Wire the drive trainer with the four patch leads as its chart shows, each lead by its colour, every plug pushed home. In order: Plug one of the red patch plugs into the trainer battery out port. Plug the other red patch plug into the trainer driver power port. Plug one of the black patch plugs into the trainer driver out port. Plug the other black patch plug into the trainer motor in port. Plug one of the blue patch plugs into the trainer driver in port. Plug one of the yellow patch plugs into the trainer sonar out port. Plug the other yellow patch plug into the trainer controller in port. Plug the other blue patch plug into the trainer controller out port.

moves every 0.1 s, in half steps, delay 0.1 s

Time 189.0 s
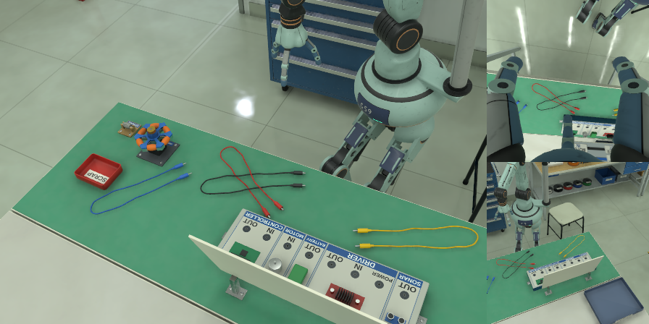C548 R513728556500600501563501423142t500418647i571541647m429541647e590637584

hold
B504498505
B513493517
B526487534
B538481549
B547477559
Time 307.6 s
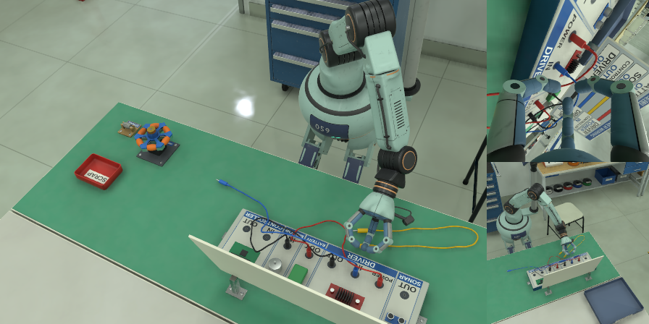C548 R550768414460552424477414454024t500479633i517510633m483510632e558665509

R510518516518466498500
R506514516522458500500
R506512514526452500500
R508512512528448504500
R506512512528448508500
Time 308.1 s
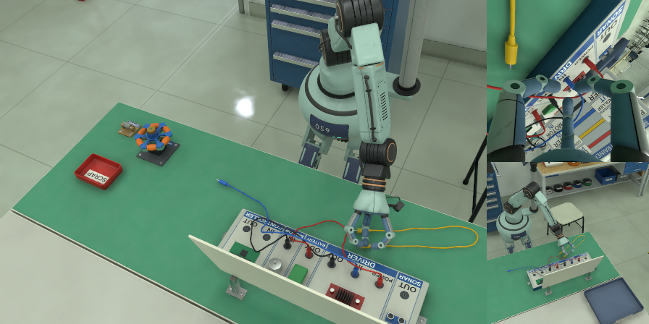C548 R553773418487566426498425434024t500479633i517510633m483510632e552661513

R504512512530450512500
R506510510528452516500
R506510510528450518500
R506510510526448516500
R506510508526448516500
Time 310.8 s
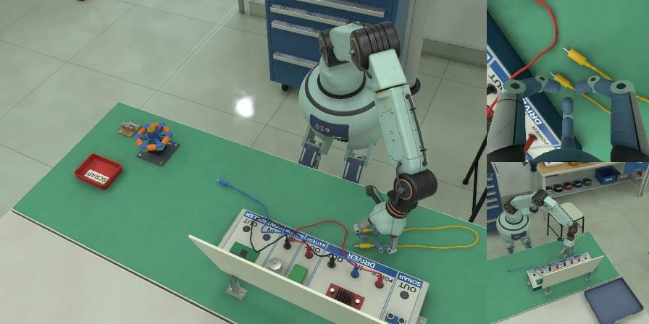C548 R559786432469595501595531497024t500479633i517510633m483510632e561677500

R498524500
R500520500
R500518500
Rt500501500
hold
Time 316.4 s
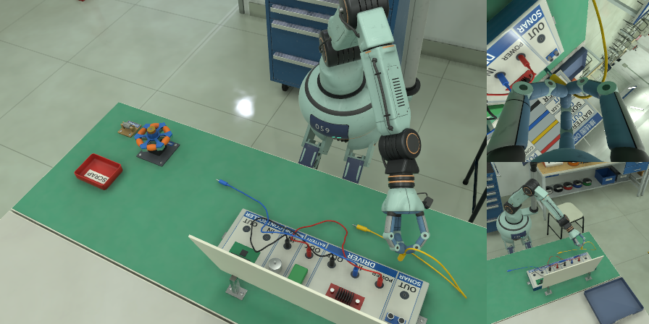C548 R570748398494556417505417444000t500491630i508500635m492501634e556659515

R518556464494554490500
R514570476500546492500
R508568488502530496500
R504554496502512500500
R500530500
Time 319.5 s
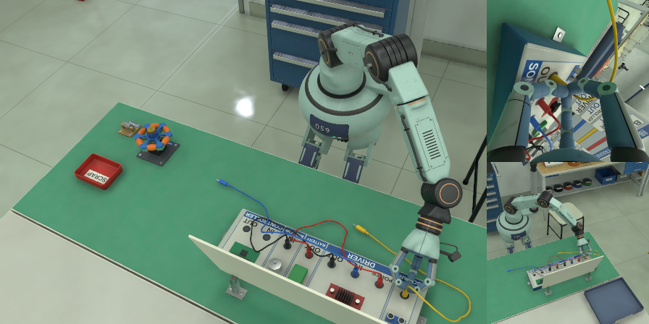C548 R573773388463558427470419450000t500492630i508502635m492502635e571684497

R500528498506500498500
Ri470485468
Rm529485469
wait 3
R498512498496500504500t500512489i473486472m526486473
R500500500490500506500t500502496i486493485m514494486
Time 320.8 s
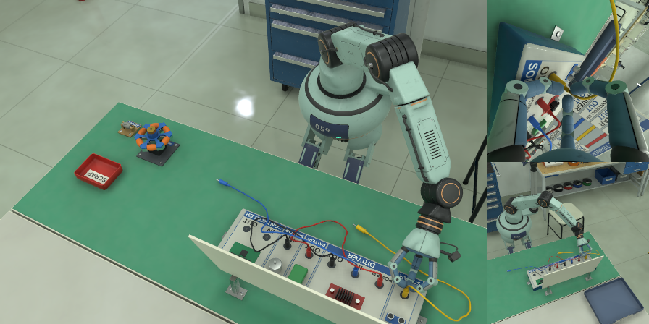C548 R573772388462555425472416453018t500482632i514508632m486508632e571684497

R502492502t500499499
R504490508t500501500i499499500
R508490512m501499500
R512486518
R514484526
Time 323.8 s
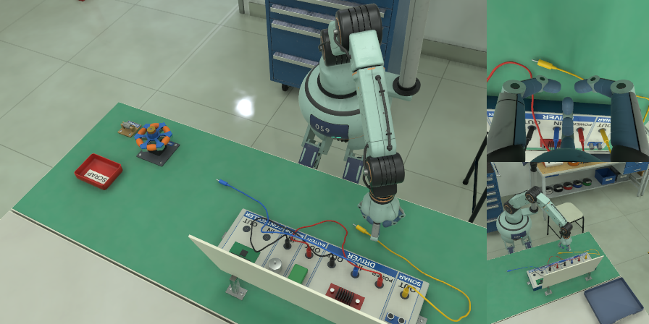C548 R562777436500600506566504425024t500480633i517510633m483510633e551667507

R494540520526482534500
R496540518516490520500
R498526512
R500510504502500502500
hold
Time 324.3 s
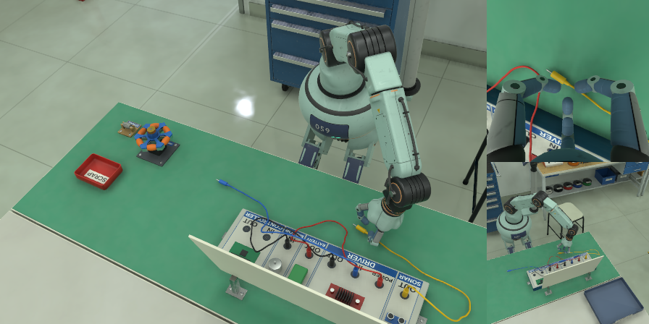C548 R560785441478595521570530435024t500480633i517510633m483510633e559678499

hold
hold
hold
R490510506
R482522510
R484526508500502500500
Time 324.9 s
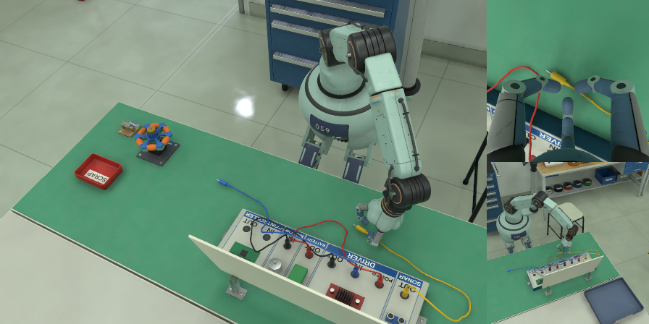C548 R559786442478595521569531435024t500480633i517510633m483510633e558678499

R490526504
R496524502
R498518502
R500512500
hold
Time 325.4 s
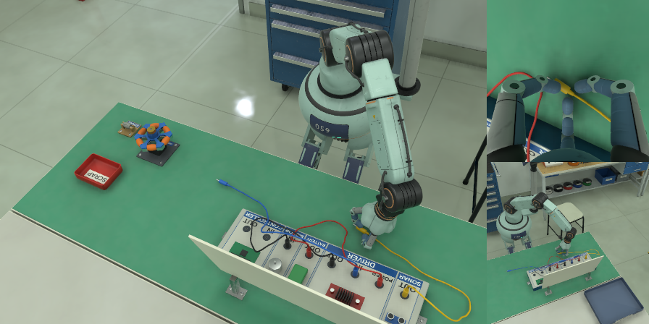C548 R557791443478595521569531434024t500480631i517510633m483510633e557680498

R502510500
Rt500501503
hold
hold
R500514500t500503502i496498500m504498500
R500516500
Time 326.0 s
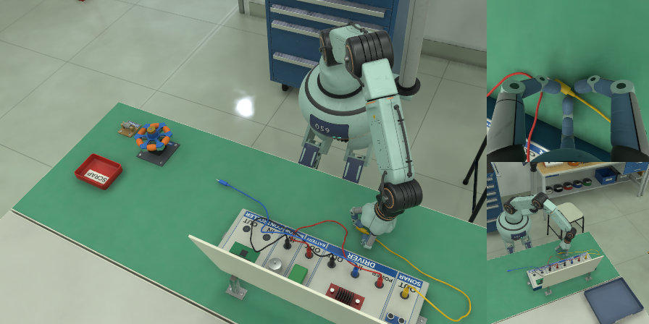C548 R556791443477595521569531434024t500480631i517510633m483510633e557681498

Ri496498500m504498500
Ri496498500m504498500
Ri496498500m504498500
Rt500497502i496498500m504498500
Ri496497500m502499500
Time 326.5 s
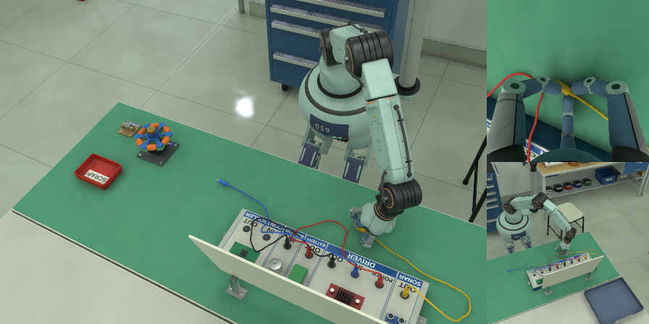C548 R556792443477595521569531434016t500481630i512507633m488507633e557681498

R502514498i496497500m500500499
R502504500i496497500
R502494500i499500499m502499499
R500484500t500502501i496498496m505497497
R500476500m506497497
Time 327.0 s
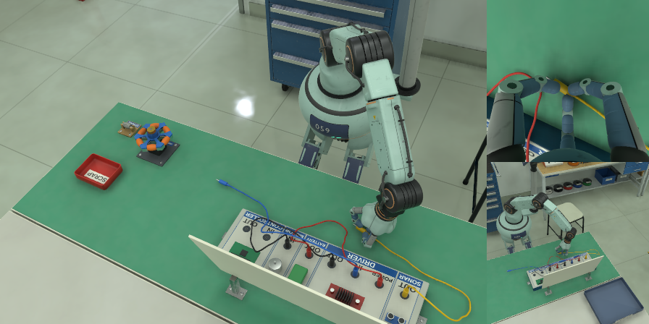C548 R557791443478595521569531434014t500478631i508504633m488506632e557680498

R500472500t500505498i494497495m508496496
R500474500i493497496
R500484500t500504499i492497495m508497496
Ri491497495m508497495
Rt500503500m509497495
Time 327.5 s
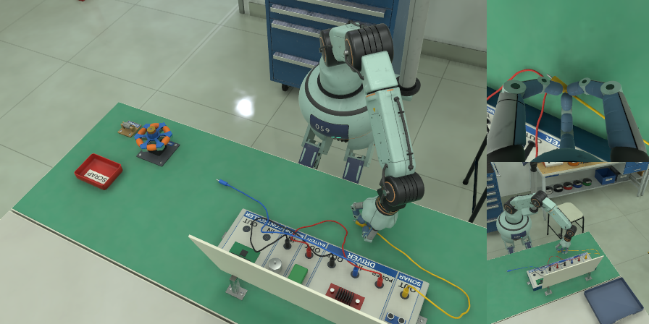C548 R557785443478595521569531434008t500483630i508502632m491503632e557677500

Ri490497495
Rt500502500i490497494
Rt500502500m510497494
Ri490497493
hold
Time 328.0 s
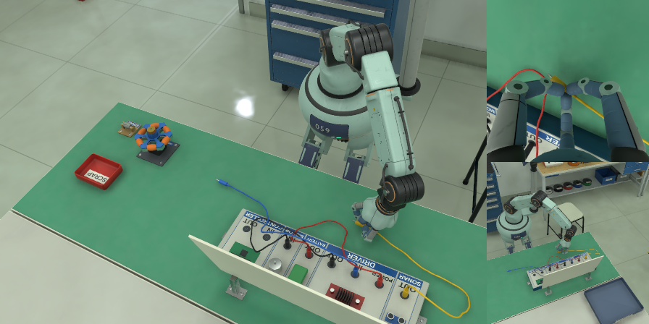C548 R557785443478595521569531434005t500486630i508502633m491502633e557677500

R498496500t500503499i487496491m513496492
R494478500498502500500t500506497i483493487m517493488
R486454500494504498500i482493486m517493487
R478430500482508494500t500506497m518494486
R472414500468516488500t500506497i480494484m519494485
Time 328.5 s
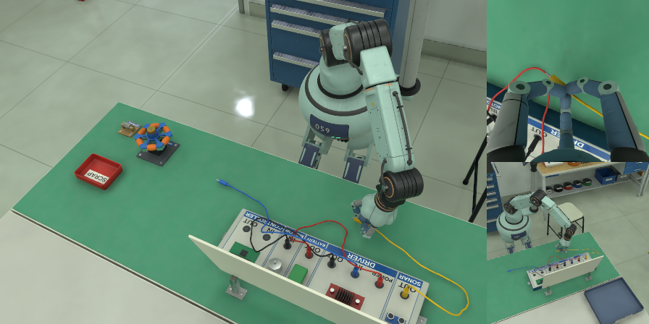C548 R555780443479596520568529433003t500489629i508500633m492500633e556674502

R470410502456524482500t500507497i479493484
R466416502450530478500t500507496i479493483m520493484
R452428502446534478500t500508496i478492482m521492483
R438442500448540482500t500509494i477492480m522492481
R424456500450544484500i476492479m523492480
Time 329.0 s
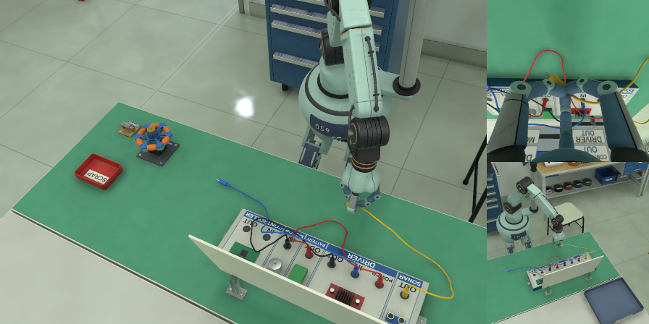C548 R546758442495598482552487415002t500490629i508499634m492500634e546651527

R416470498450546486500t500510493i475491478m524491479
R408484498452548488500i475491477m524491478
R402494498452550490500t500511492i474490476m525491477
R398498498452550492500t500512492i473490475m525490476
R398504498452548492500t500512491i473490474m526490475
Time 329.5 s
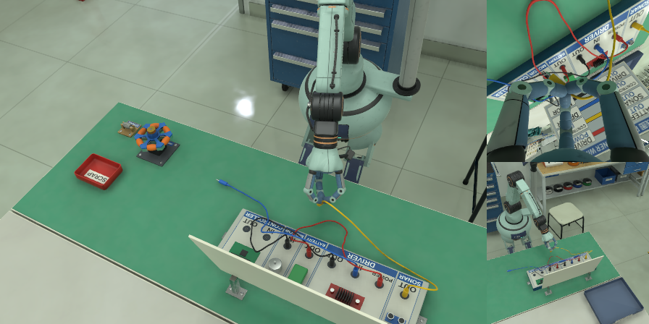C548 R523751440490580441508442419002t500490630i508499634m492500634e541644542

R390516498452548494500i472489473
R394528498456546498500t500513490i471489472m527489473
R414552492468536500500t500514489i471489471m528489472
R438574484480526500500i470489470m528489471
R462570478492514500500t500515488i470488469m529488470
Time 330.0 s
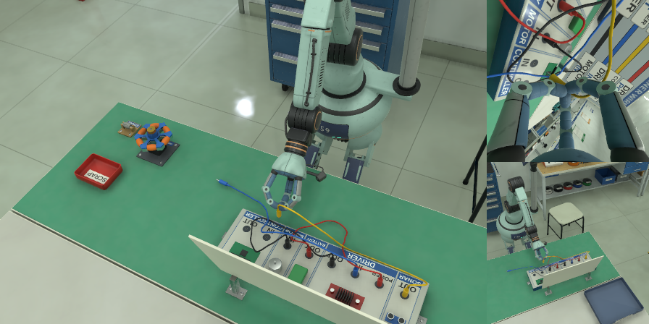C548 R496756439466554423477416451002t500490630i508499635m492500634e533650532

R476554480498506500500
R488528488
R498512494i469488468m529488469
R502502498t500516488
hold
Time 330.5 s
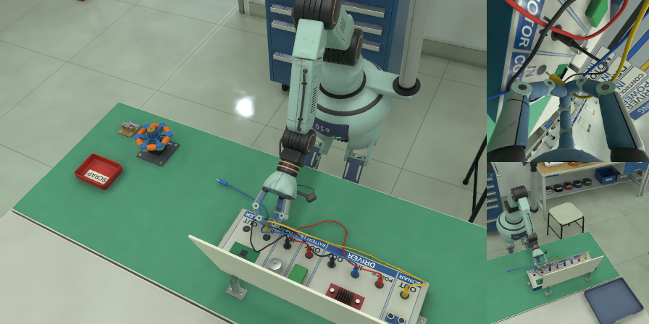C548 R489768435461551423473414457001t500490631i508499635m492499635e528659521

hold
Rt500516487m530488468
hold
hold
hold
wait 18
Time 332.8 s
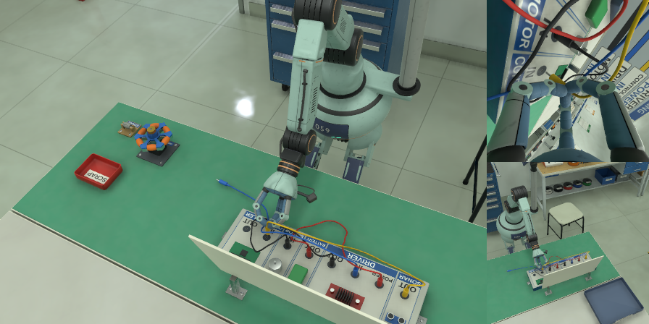C548 R489768435461551423473414457001t500491631i508499636m492500635e528659521

hold
hold
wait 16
R498504502500500496500
R496508504500500494500
R494510502
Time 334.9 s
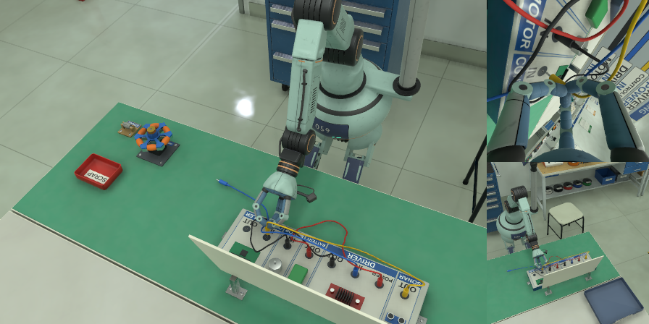C548 R489768435462552423472415457001t500491631i508499636m492500635e528659521

R494510498
R494508496
R494506498
R496506500
R498506500
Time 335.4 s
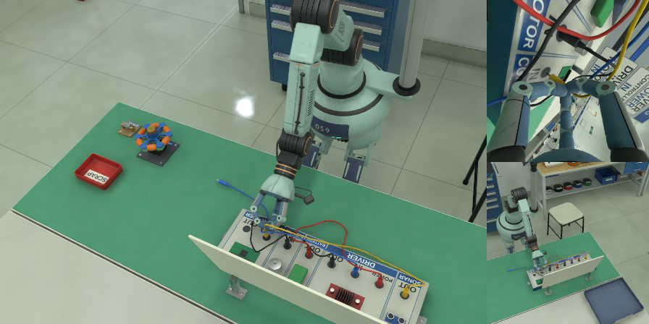C548 R487770434462552423471415456001t500491631i508499636m492500635e526661520

R500506498
R500506500
R500506500
Rm530487468
hold
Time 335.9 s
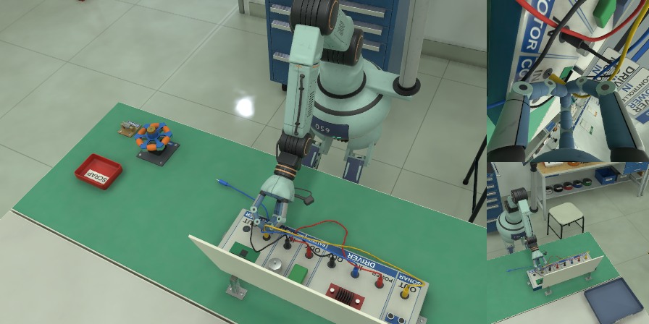C548 R487771435462552423471415456001t500491631i508499636m492500635e526662519

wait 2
R500508500504500498500
R500512500508500496500
R500516500508500496500
R500518500508500496500
R500522500510500496500i468487467
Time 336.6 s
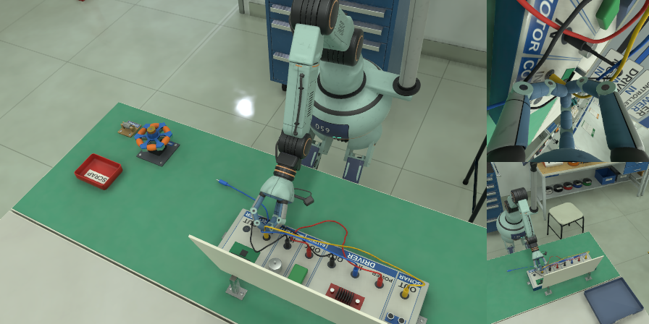C548 R487773435463555425470417454000t500491631i508500636m493501635e526662519

R500522500510500496500
R500524500510500494500
R498528500510500494500t500515487
hold
hold
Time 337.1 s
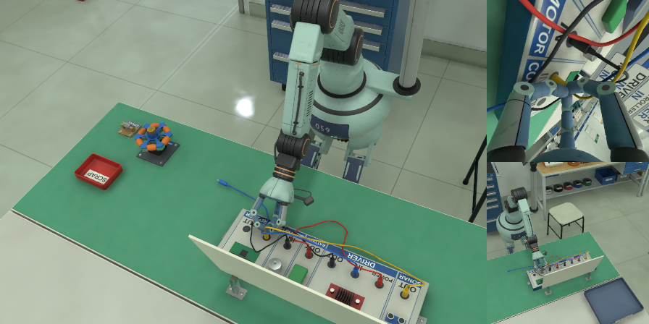C548 R488774435465561429467421448000t500493631i508501636m493502635e526661519

R498528498
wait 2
R500514500492500506500t500512489i471487471m527486472
R500502502480500510500t500503495i485494484m514493485
R500498500486500508500t500492500i502505494m497504495
R500496500t500488502i510509497m490508497
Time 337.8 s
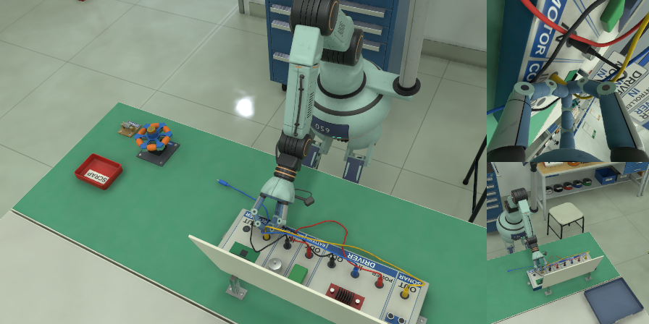C548 R488774435463555425470416454000t500492631i508500636m493501635e526662518

R500494500498500500500t500488503i511510498m489510498
R500496502t500490503i509508501m490507501
R500496502t500493502i503503501m496503501
R502494502
R504492508
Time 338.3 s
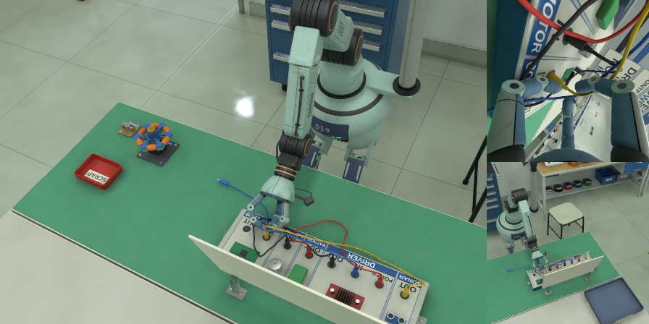C548 R488772435463552424471415456026t500479633i518510632m482511632e526662519

R506490514
R510486520t500501499
R514484524t500503499
R516482528
R516480528
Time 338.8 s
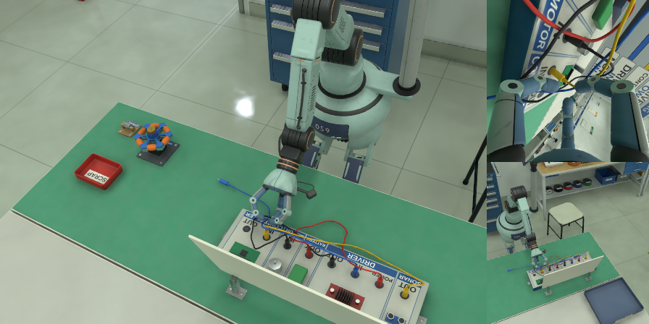C548 R490769439463552423471415456027t500477633i518510633m482510632e528658522

R510488518t500501500
R504496506t500501500
hold
hold
R488500516502502502500
